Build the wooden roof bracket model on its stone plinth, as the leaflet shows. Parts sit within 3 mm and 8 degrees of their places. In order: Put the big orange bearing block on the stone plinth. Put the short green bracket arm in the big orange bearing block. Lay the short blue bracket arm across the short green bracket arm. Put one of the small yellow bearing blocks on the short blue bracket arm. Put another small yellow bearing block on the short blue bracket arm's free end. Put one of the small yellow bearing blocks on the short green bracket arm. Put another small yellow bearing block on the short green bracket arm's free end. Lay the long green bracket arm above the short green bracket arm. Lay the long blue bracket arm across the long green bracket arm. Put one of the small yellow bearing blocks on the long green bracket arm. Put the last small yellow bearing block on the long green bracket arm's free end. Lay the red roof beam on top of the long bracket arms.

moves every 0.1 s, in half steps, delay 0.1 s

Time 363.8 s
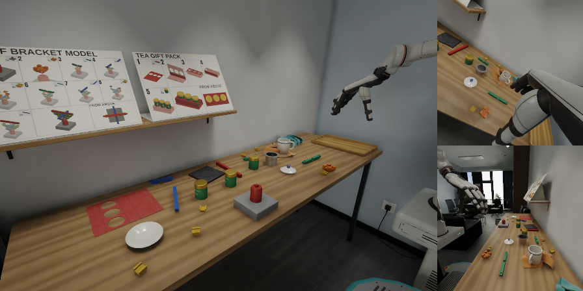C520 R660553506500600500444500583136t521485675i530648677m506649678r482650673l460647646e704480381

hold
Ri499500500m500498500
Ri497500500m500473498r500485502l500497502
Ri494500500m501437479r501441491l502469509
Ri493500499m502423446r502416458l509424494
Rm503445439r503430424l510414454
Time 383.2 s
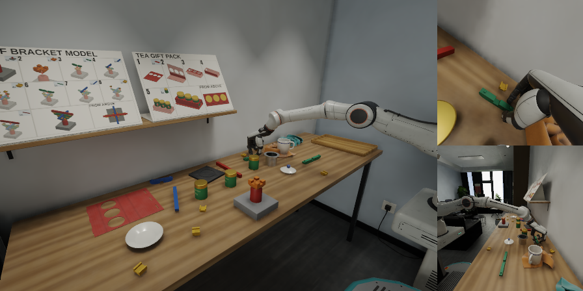C520 R556628563500600499439500580007t521546677i522588678m509562606r486557594l469555584e646543463

Rt500505500i501494500
Rt500505500i501494500
Rt500503499i501496499m500500499
Rt500509497i501491497m500500496r500501497l501500498
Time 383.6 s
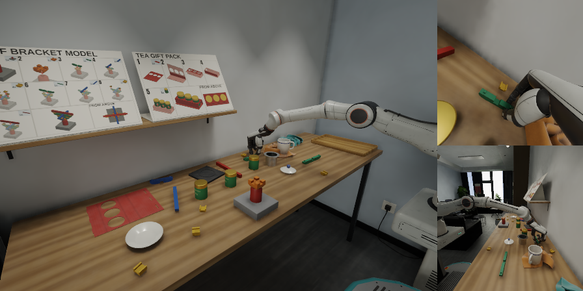C520 R556628563500600499439500580002t521550678i522584679m509562606r486557594l469555584e646543463

Rt501514495i502486495m500499495r500500496l501501496
Rt501516495i502485495m500500495r500500496
Rt502516495i503484495m500500495r500500496l501501496
Rm500500495r500500496l501501497
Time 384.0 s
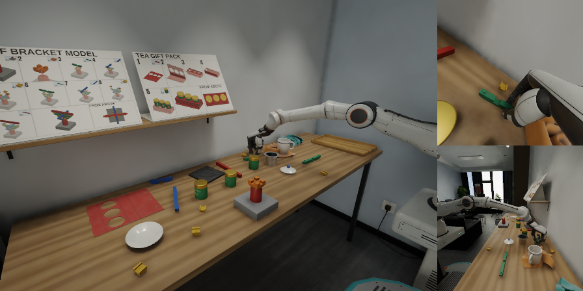C520 R556628563500600499439500580000t521551677i522583678m509562600r486557590l470556580e646543463

R503498497m500500496r500500496l501501497
Rm500500496r500501496l500501497
Rm500500496r500501496l500501497
Rm500500496r499501496l500501497
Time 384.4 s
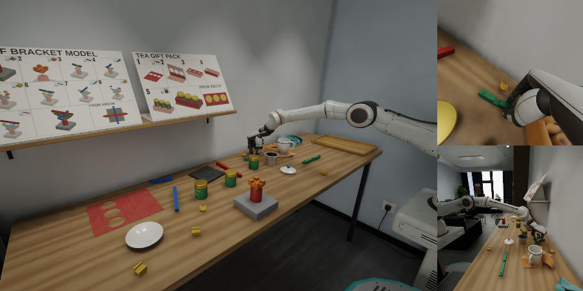C520 R556628563500600499439500580000t522551677i523583679m509562595r486558585l470558576e646543463

Rm500501496r499501496l500501497
R503490500
R503474500m500501497r500502498l500501498
R503458500
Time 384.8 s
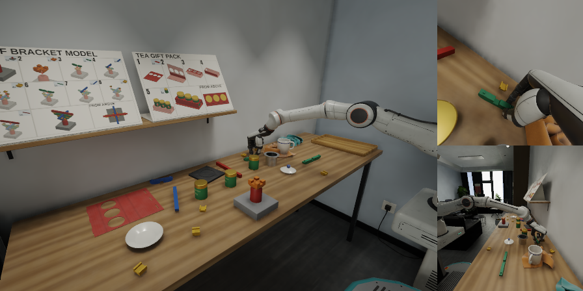C520 R556628563500600499439500580000t522551677i523583679m509563591r486559581l469559573e646543462

R503454497
R503464497
hold
hold
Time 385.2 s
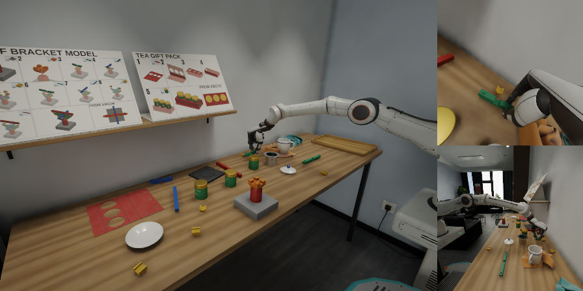C520 R556619563500600500439500580001t522551677i523583679m509563589r486560580l469560572e647539462

hold
hold
R501480479
R499460455
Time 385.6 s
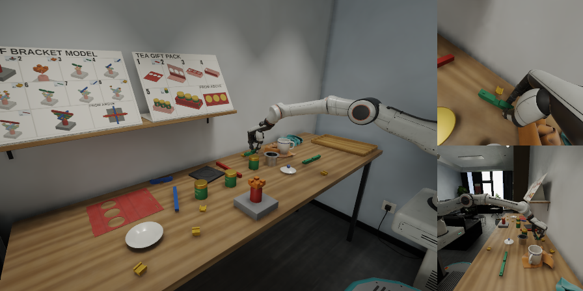C520 R556620562500600499439500580001t522551677i523583679m509563589r486560580l469560572e647537461

R495440435
R495440427
R495438421
R494436415
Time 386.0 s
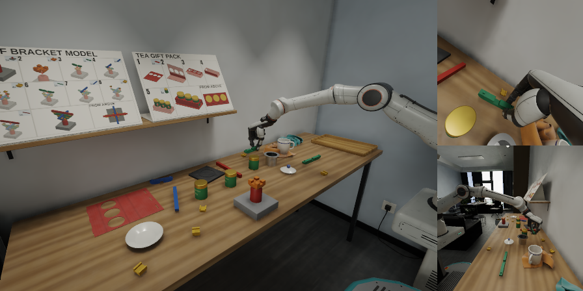C520 R554608548499600500440499580000t522551677i523583679m509563589r486560580l469560572e650518450

R494438412497500500500
R493444414
R493450411
R491454407499502499500
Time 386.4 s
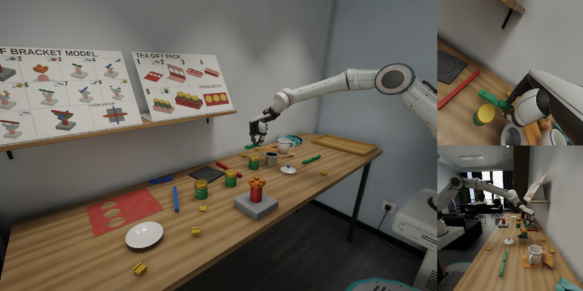C520 R553595530498600500440499580000t522551677i523583679m509563589r486560580l469560572e654504438

R493460403t503516495m500501500r499501499
R493470403497500500500
R493480400
R491490398
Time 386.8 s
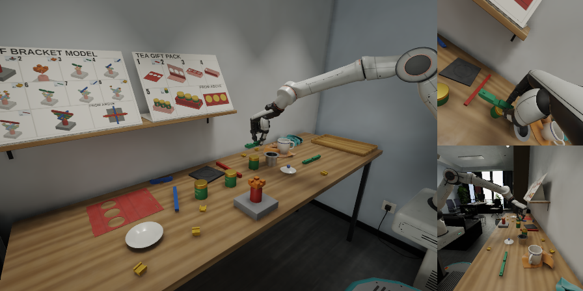C520 R551588508497600500441498580001t522551677i523583679m510564589r485561579l469560572e659495426

R490494397
R491498398
R492498397497500500500
R492498397
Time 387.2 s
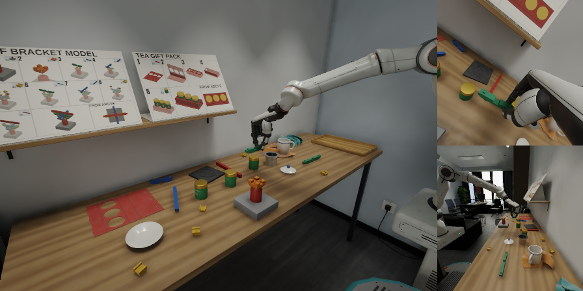C520 R549587486497600500441498580001t522551677i523583679m510564589r485561579l469560572e662490416

R491498398497500500500
R492500397
R493502400
R493506400497502500500
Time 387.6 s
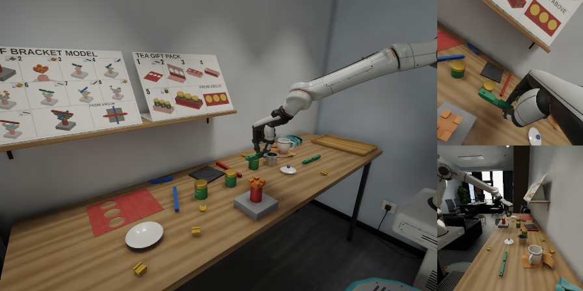C520 R547587463496600499441498581001t522551677i523583679m510564589r485561579l469560572e665487408

R491516404
R493524411
R497530439
R499530469
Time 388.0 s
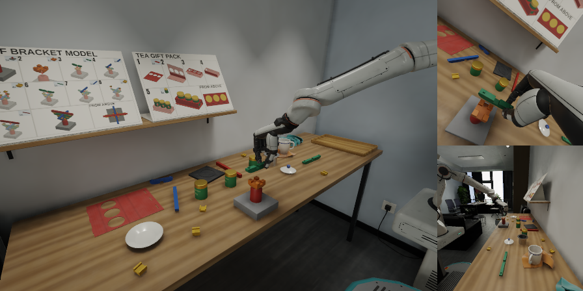C520 R545591443496600499442498581001t522551677i523583679m510564589r485561579l469560572e664487403

R501520490
hold
R503498500
hold
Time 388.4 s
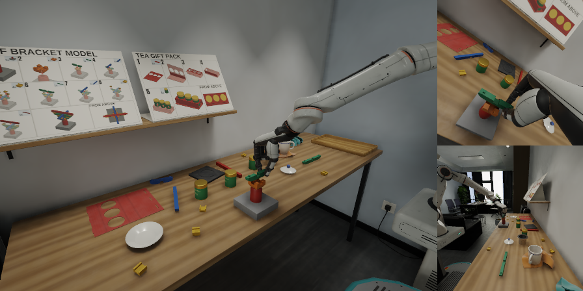C520 R544595441496600498442499581001t522551677i523583679m510564589r485561579l469560572e663487403

hold
R504500498501498501500
R504504496503498503500
R503506497
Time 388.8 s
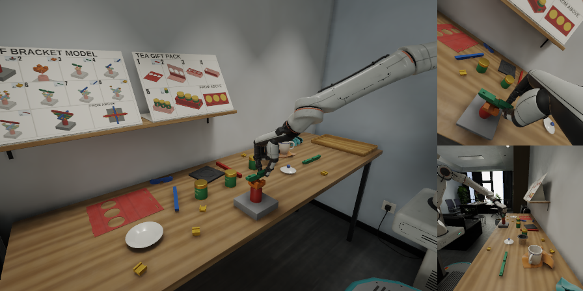C520 R545596440495600499441498581001t522551677i523583679m510564589r485561579l469560572e664487403

R503506500
R504506501
R503506500
R503508500
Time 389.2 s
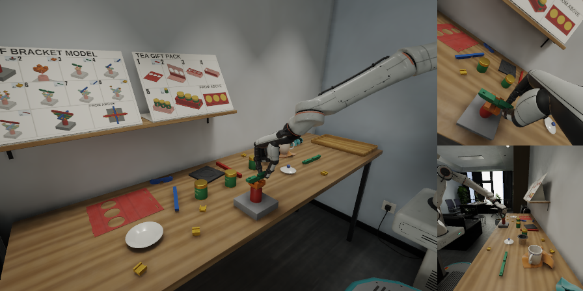C520 R545597440495600499441498581001t522551677i523583679m510564589r485561579l469560572e663487403

R503508500
R503506500
R501504501
hold
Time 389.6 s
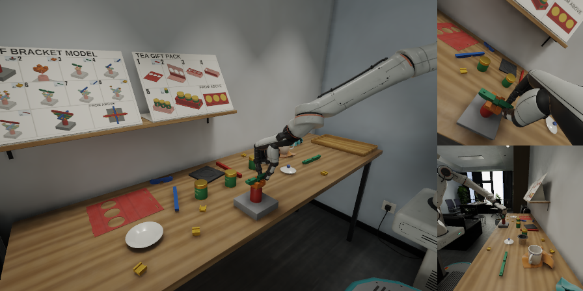C520 R545599440495600499441498581001t522551677i523583679m510564589r485561579l469560572e662488403

hold
hold
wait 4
Rt502508498i501492498
R503496500t499500500i500499500
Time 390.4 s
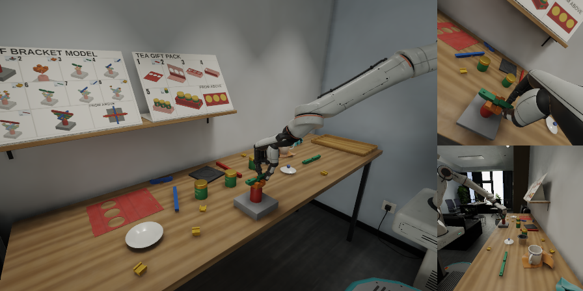C520 R545599440495600499441498581001t522551677i523583679m510564589r485561579l469560572e662488403

Rt500499500i500501500
Rt500498500i500501500
Rt500498500i500502500
Rt500498500i499503500
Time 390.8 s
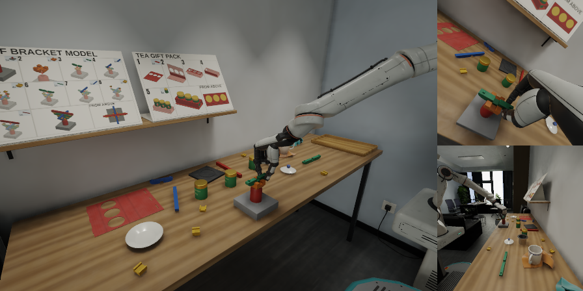C520 R545599440495600499441498581005t522548677i523585679m510564589r485561579l469560572e662488403

Rt500493499i499507499m500497504r500500504l501498505
Rt500493500m500499505r500498505l500498504
Rt499494500m499499510r500497510l501497508
Ri499502500m499500506l500499505
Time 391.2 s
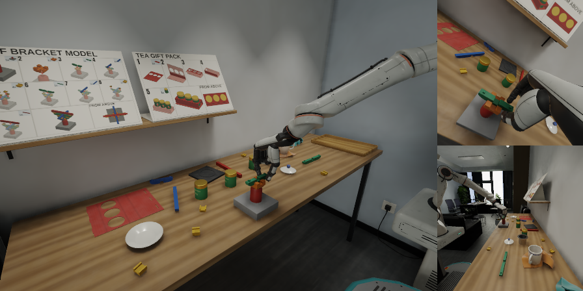C520 R545599440495600499441498581013t522542677i522591678m510562593r486559584l469558576e662488403

R501494501i499500500m500497507r500500505l500501504
R503478500m500498505r500500503l501500502
R500460503503498500500t500498500i500502500m500499505r500500503l501500502
R494442521504488496500t500492500i500507500
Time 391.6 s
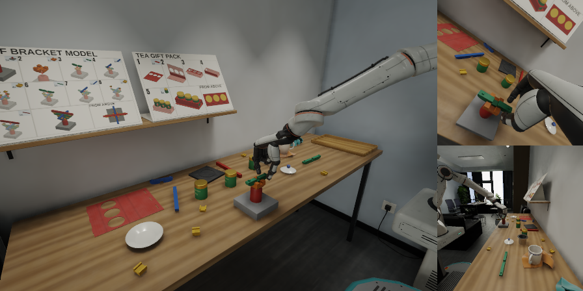C520 R544595441495600500441497580015t521540677i522593678m509560602r486558591l469557582e664487403

R486436541507478490500t500487500i500512500m500501502r500500502l500499502
R478444556509472487500t500484500i499516500m500502502
R475464562511470488500t500483500i499517500
R475482564512468490500t500482500i500517500l501499501
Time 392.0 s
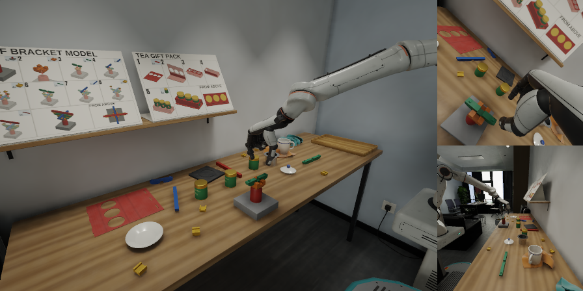C520 R540584452504600507426498567042t521523677i521611678m509562605r486557593l469556584e662488407

R475492564514468491500t500482500i500517500
R477498563514468491500t500482500i500517500l501500501
R478498562515468492500t500482500i500517500
R479498563515466495500t500485500i500515500
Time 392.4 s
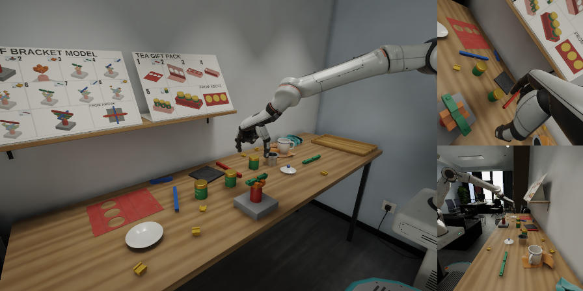C520 R535583465509598517413499549072t521503677i521631679m509562605r486557594l470555585e657491411

R478500562515468495500
R478502564517468497500
R479506563517468497500
R481512564518468498500
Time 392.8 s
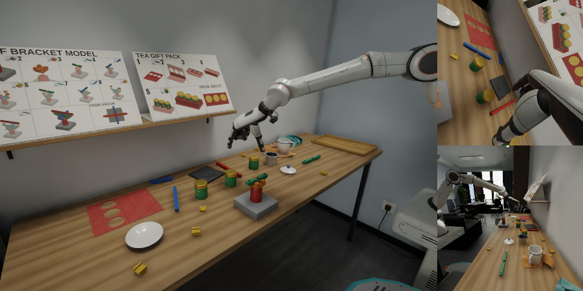C520 R529584481507594532402500522090t521491677i521643678m509562605r486558594l470556585e650498419

R481522561517468499500
R481536561517466499500
R482544563517468502500
R482552563517468502500
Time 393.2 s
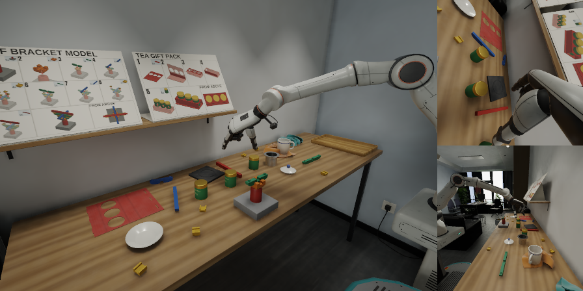C520 R523591496499589545400500497090t521491677i521643678m509562605r486558594l470556585e646504427

R484554559516470504500
R485558557514470505500
R488558554514472505500
R489554547514476505500
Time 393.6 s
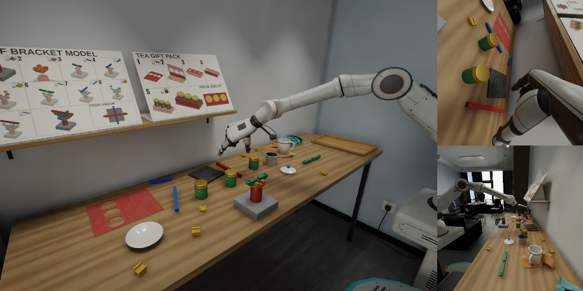C520 R518604509487584553403501474090t521491677i521643678m509562605r486558594l470556585e641514435

R490542537511482505500
R495526523506488505500
hold
R501498501
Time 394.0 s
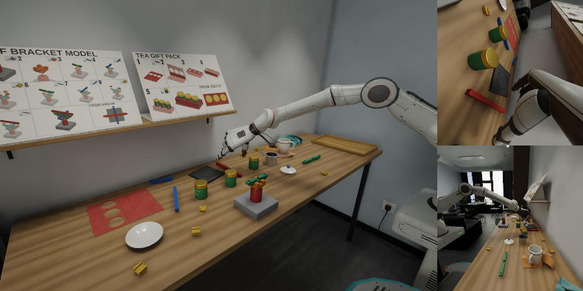C520 R516610515479580556406500465090t521491677i521643678m509562605r486558594l470556585e640519440

hold
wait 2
R503498497
hold
R503498497
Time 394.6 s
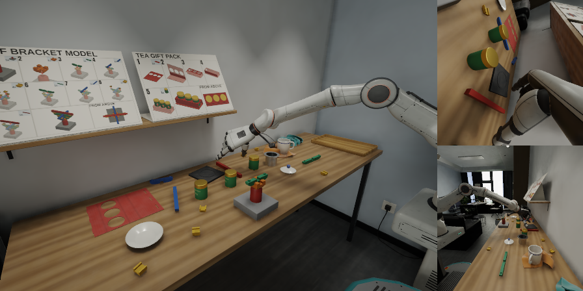C520 R516610515479580556406500465090t521491677i521643678m509562605r486558594l470556585e639519440

hold
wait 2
B500503500
B501510500
B503521500
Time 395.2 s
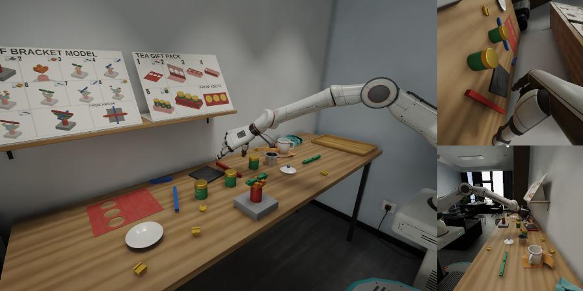C520 R515610514479580556406499465090t521491677i521643678m509562605r486558594l470556585e638519439

B504531500
B505540500
B506548500
B507555500
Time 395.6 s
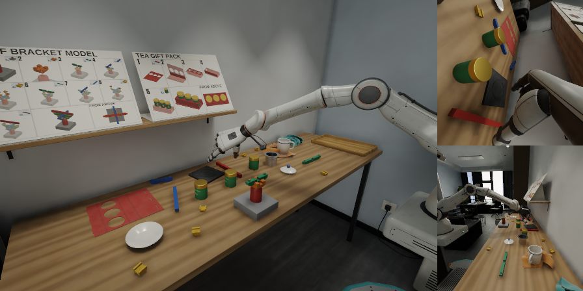C520 R499610506479580556406499465090t521491677i521643678m509562605r486558594l470556585e623519431

B508561500
B509564500
B509564501
B508565501
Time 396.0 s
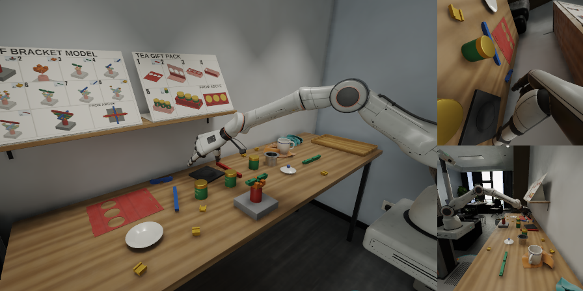C520 R473610494479580556406500465090t521491677i521643678m509562605r486558594l470556585e597519419

B508564500
B508561500
B507558500
B506550500
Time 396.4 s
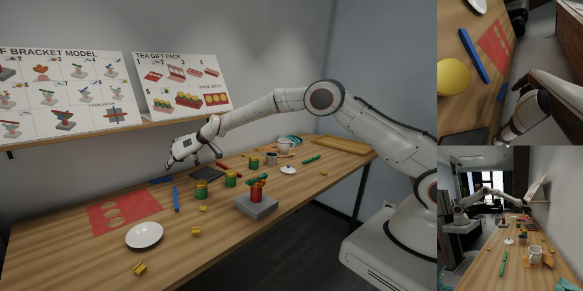C520 R449610481479581556406500465090t521491677i521643678m509562605r486558594l470556585e573519406

B506543500
B505534500
B503525500
R503496500500498500500 B501515500
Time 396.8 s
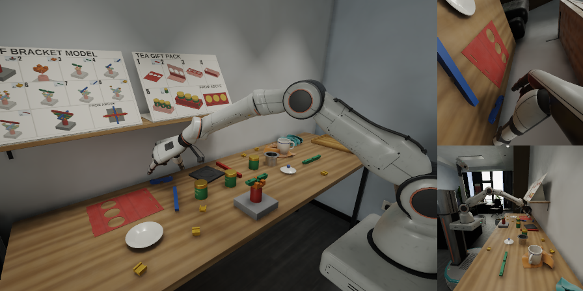C520 R436610475479580556406500465090t521491677i521643678m509562605r486558594l470556585e561519401

hold
hold
hold
hold
